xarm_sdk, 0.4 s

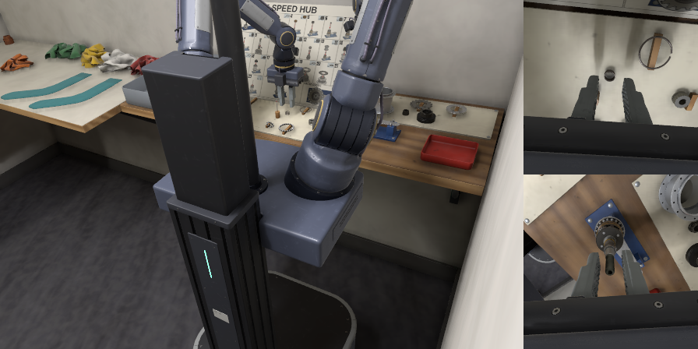R 424 -123 997, 1 0 -100, 87 -50 1, 24. L 426 138 890, 0 0 -100, 0 -100 0, 27. Base. Camera -661 -476 1501, 67 46 -58, 51 -86 -9
right.set_servo_cartesian([424.1, -123.0, 996.5, 179.7, -0.1, 60.0])
right.set_gripper_position(189)
left.set_servo_cartesian([426.2, 138.4, 889.9, 179.7, -0.2, 0.1])
left.set_gripper_position(206)
base.move(0.0, 0.0, 0.0)

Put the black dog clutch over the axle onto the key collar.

right.set_servo_cartesian([441.6, -135.2, 1054.6, 179.7, -0.2, 58.2])
right.set_gripper_position(251)
left.set_servo_cartesian([426.0, 138.4, 890.0, 179.7, -0.2, 0.1])
